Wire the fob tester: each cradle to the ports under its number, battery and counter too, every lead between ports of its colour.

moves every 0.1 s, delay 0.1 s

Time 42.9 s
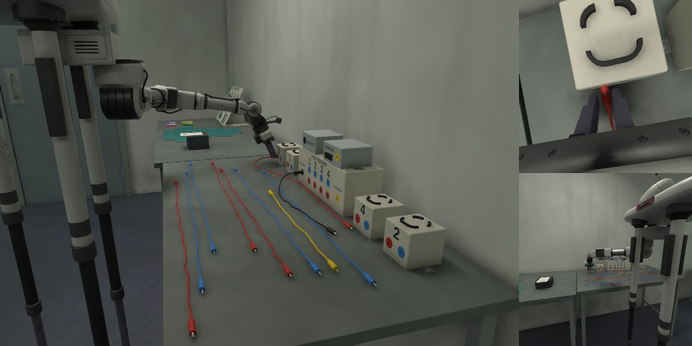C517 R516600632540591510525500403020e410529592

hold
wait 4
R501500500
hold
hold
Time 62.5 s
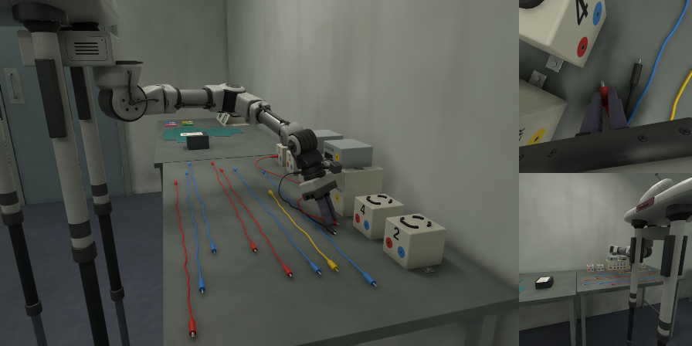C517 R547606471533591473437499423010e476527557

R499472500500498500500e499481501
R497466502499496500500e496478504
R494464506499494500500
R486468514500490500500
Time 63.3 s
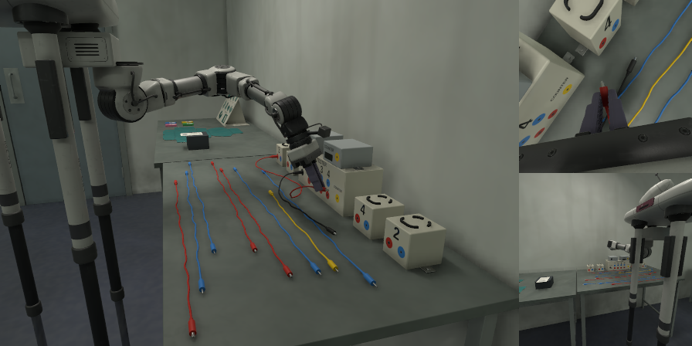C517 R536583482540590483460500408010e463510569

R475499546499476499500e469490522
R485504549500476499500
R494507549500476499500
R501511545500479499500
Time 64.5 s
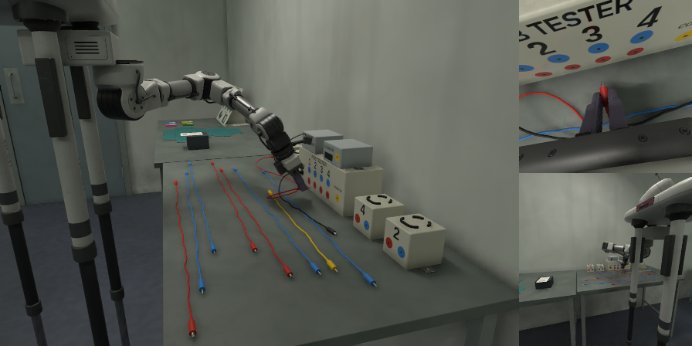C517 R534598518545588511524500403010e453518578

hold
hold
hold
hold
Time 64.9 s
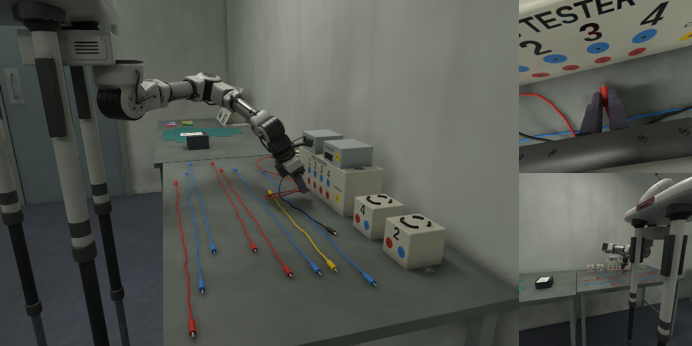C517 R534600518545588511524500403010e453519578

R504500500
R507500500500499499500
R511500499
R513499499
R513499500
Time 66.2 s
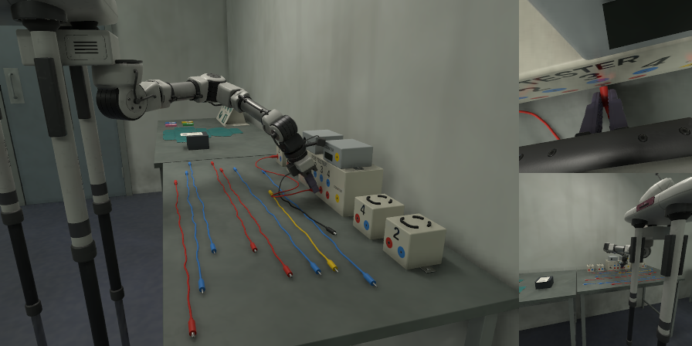C517 R543600519544589511525500403010e458520574

hold
hold
R503499501
R500499500
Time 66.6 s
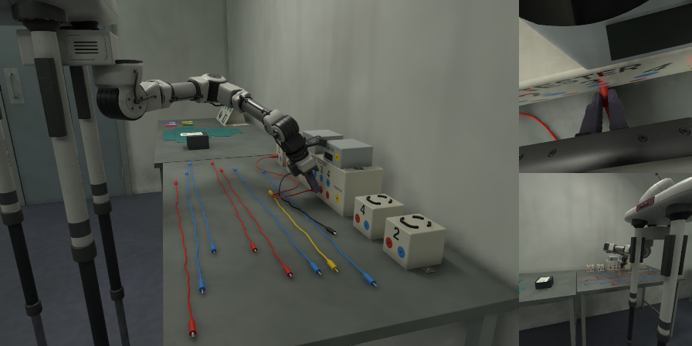C517 R544600519544589511525500403010e458520574

R499499500
hold
hold
R499499500501500500510
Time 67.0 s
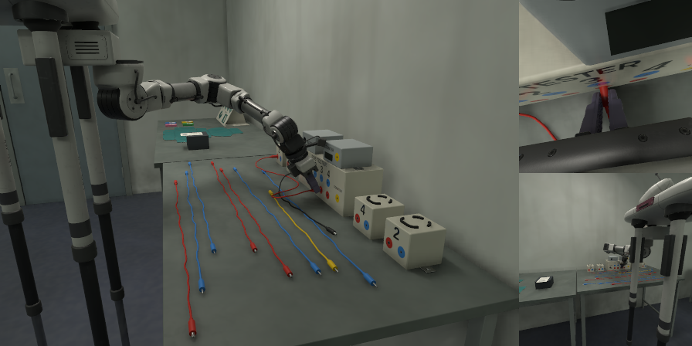C517 R544600519546588511525500403010e458520575

hold
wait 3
R499499500
hold
hold
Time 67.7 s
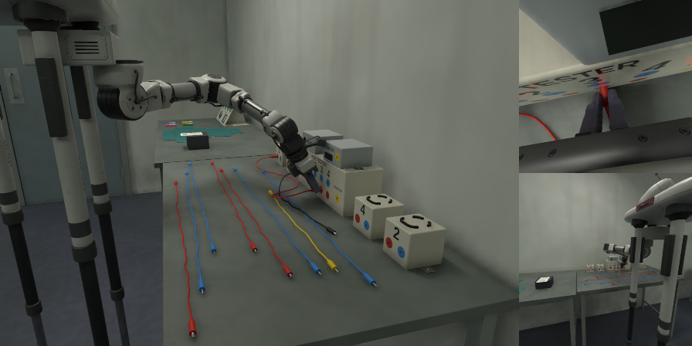C517 R544600519546588512525500403014e458520574

hold
hold
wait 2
R497496499500501500500
R492491498500502500500
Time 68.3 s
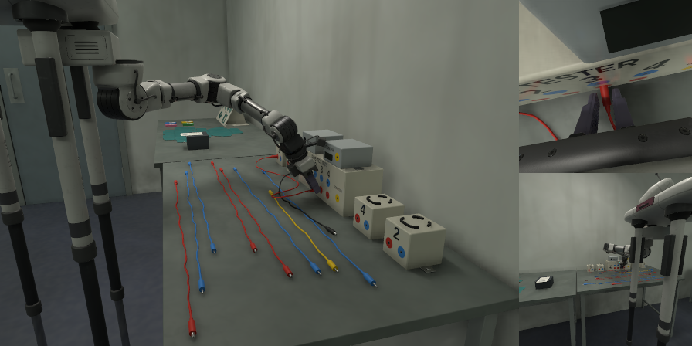C517 R544600519546588512525500403020e458520574

R486484496500503500500e490486506
R481479493500504500500e488483507
R479475486500507500500e488481506
R480475478499510500500e492483503
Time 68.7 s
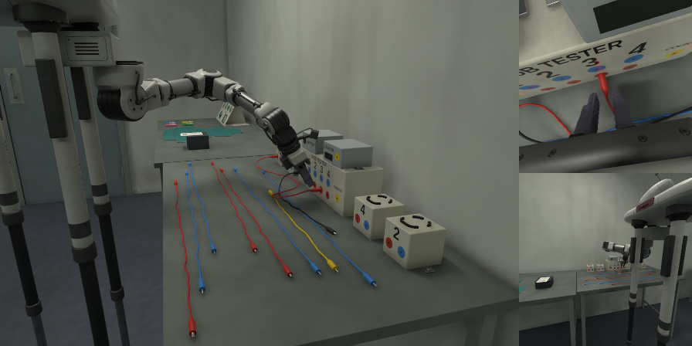C517 R538592516547588510519500402020e454515577

R485480466500513501500e502486497
R492485455500515501500e514491489
R499491444500518501500e525497481
R504495438500520501500e531500476
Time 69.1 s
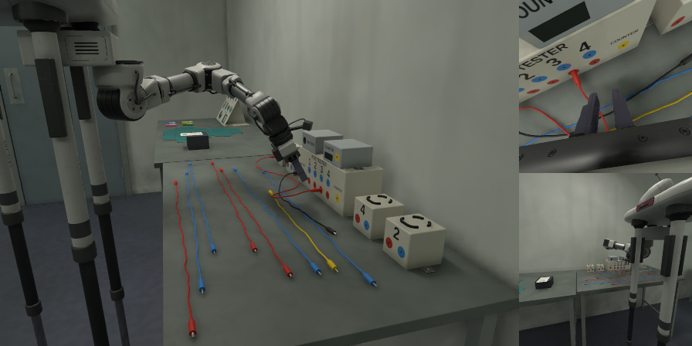C517 R532584497547588498495500400020e458509573

R505496435500521501500e534502471
R505496434500522501500e533502469
R506496434500522501500e532504467
R508497435500521501500e531504464
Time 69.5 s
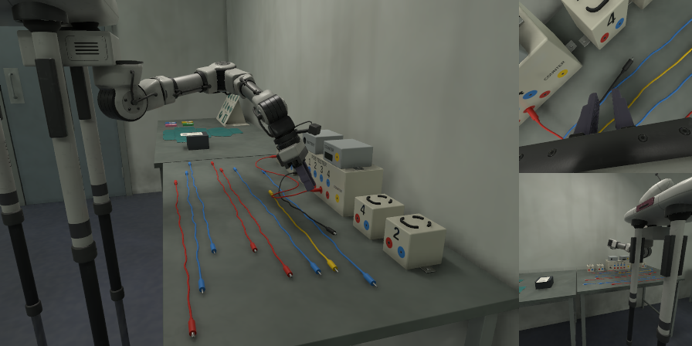C517 R534582469542589484464500407020e473510559

R511499436500521501500e530508461
R514500437500521500500e528508458
R518502438500522500500e526510455
R520503438500522500500e524513452
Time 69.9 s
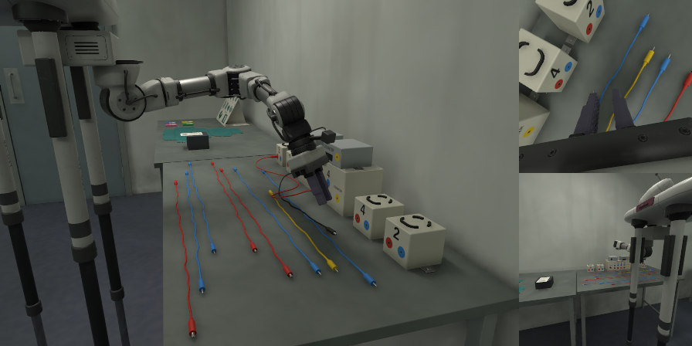C517 R540582442534590472436500423020e485513540

R521503439500521501500e522518448
R521504440500521501500e518518446
R520507443501521500500e514520444
R519509448500520500500e510519445
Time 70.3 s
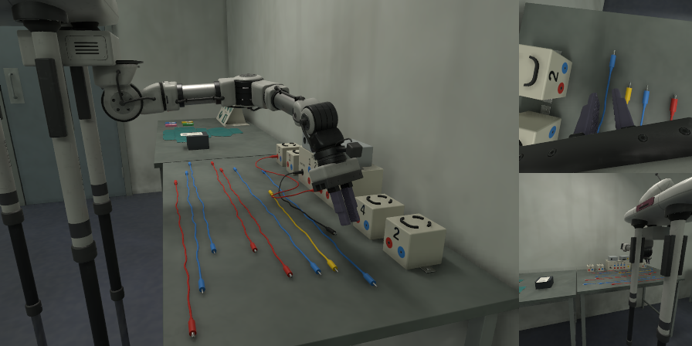C517 R548584416523590463415500447020e493521517

R515515459500518500500
R511520472500515499500
R506523485500511499500
R503524494500508500500
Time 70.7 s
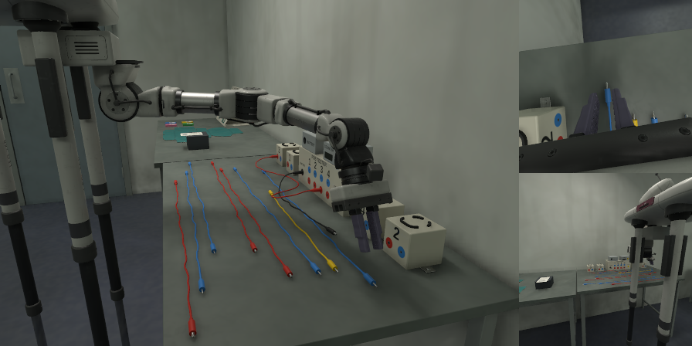C517 R553591403514590460406500466020e494528502

R501519498500506500500
R501513500
R501506501500501500500
hold
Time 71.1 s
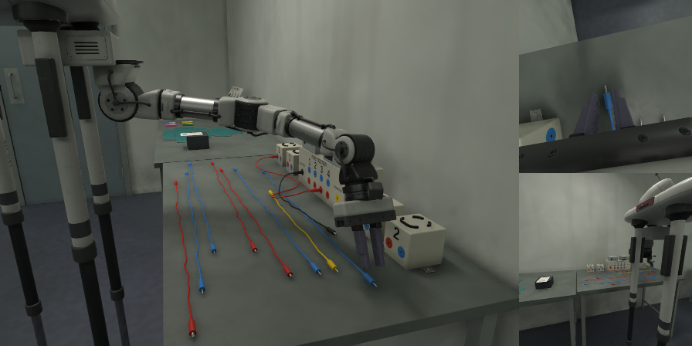C517 R553598402511590459404500473020e493534498

hold
hold
R499503501
R499507503500501499500
R499511505
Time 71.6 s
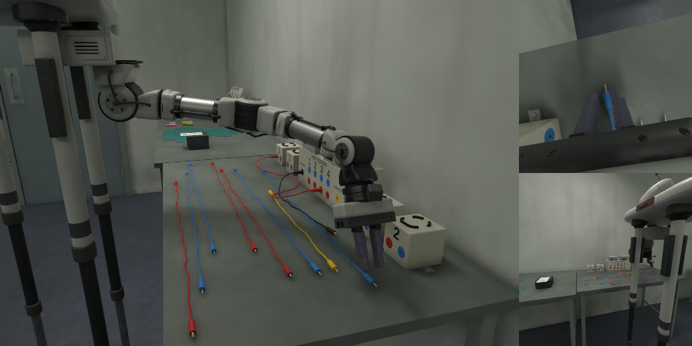C517 R553599402511590459404500473020e493534499

R499514506500501500500e501504502
R499515504
R500513502
R500509501
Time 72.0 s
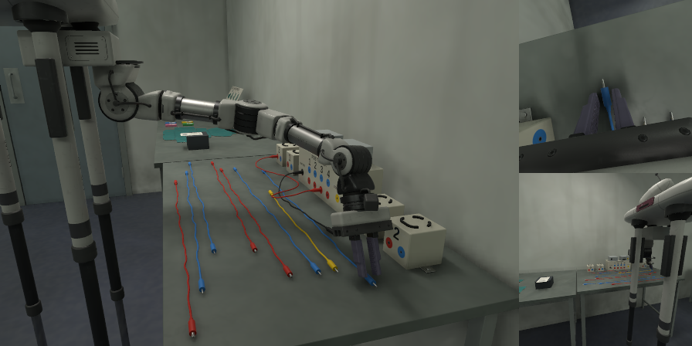C517 R553605404511590459403500475020e493537500

R500505500
R500502500
hold
R500501500500501500480
hold
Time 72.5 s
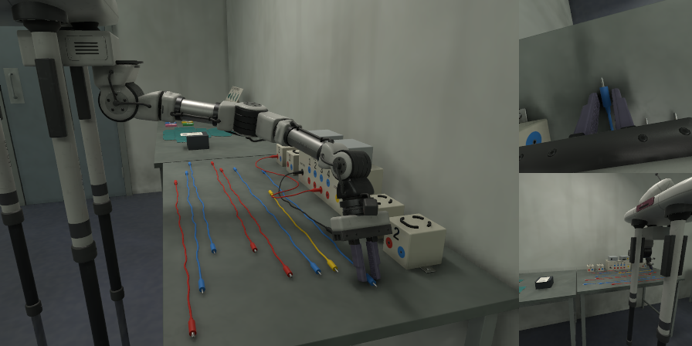C517 R553606404511590458403500475020e493538500

hold
hold
hold
hold
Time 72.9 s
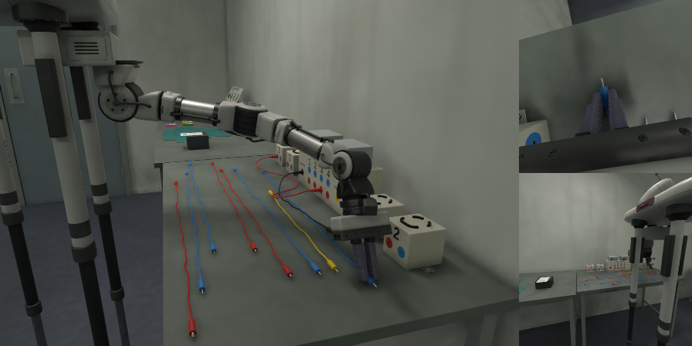C517 R553606404510590458403500476010e493538500

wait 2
R500496500501499500500
R500489500501498500500
R500478500500497500500
R500470501499496500500
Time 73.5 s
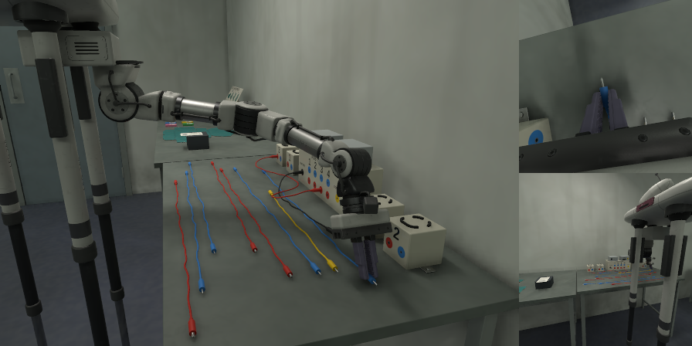C517 R553603404511591459404500474010e493535501

R499465504500495500500e502477510
R497464510500492500500e502474516
R493469521500489500500e500475528
R489476532500486500500
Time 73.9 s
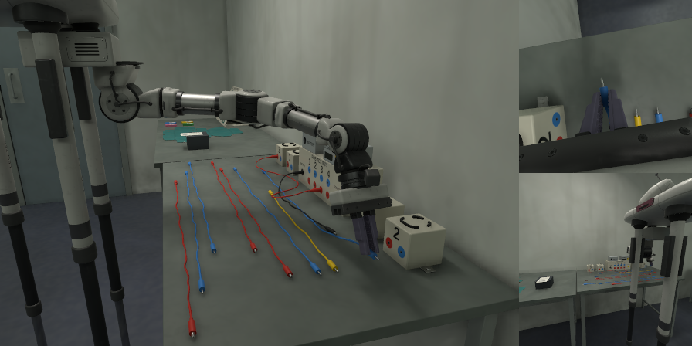C517 R552589407516590460407500464010e494525509

R485484545500483500500
R481492554500480501500e488480554
R480495559500479501500
R479495560500479500500
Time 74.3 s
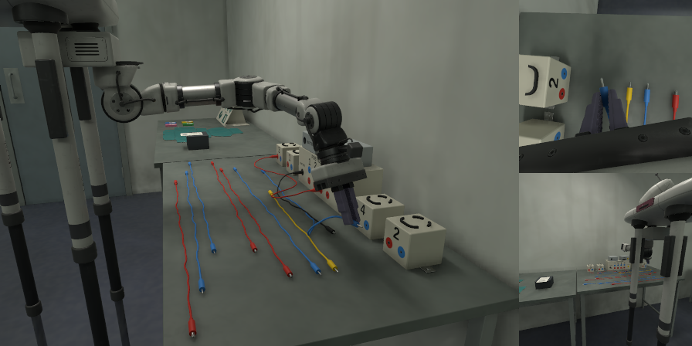C517 R545583427526590466420500440010e489517531

R479496560500479500500e477484549
R481496561500478501500e474483546
R483498562500478501500e472486543
R486499562501479500500e471488539
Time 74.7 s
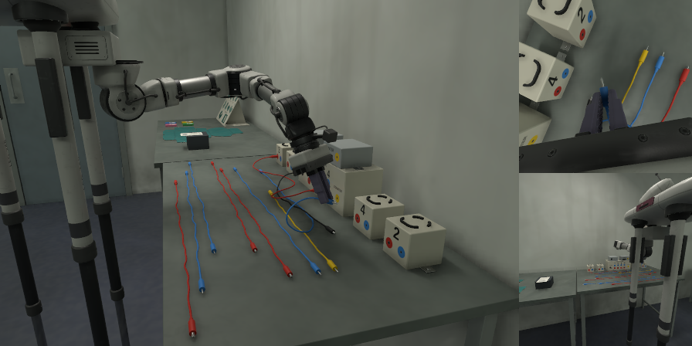C517 R537581450534590474439500421010e481511547

R490501563501479500500e470491536
R492502564500478500500e467494536
R493503564500478501500e466495534
R494503564500479500500e467495528
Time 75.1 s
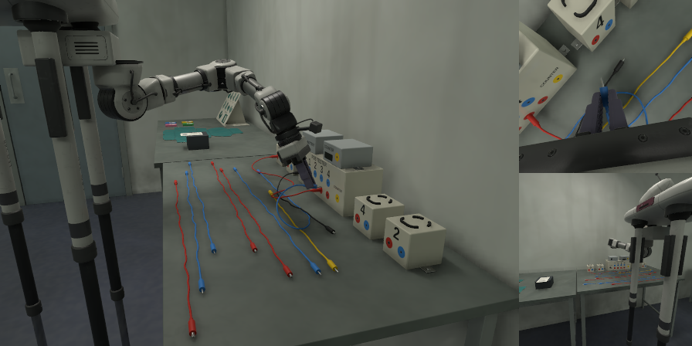C517 R532581477541590486468500405010e468508564

R495503563500479500500e467496526
R496504560500479500500e469499523
R500508552500481500500e478502515
R505512542501483500500e488506509
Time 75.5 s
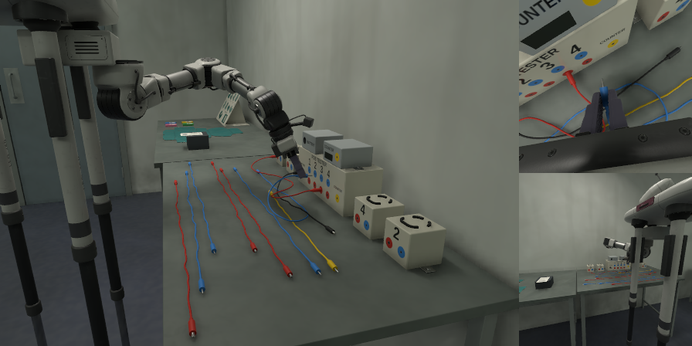C517 R530582504543590499499499400010e454506576

R510514529501485500500e499506502
R512514517500488500500
R511512508500493500500
R508508503500496500500
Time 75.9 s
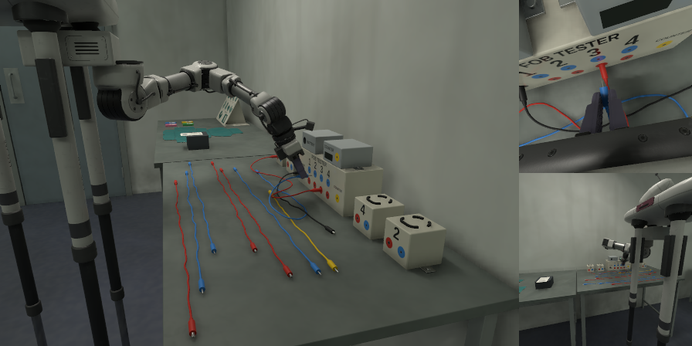C517 R535588518542590509522500402010e452510577

R504504501500498500500
hold
hold
hold
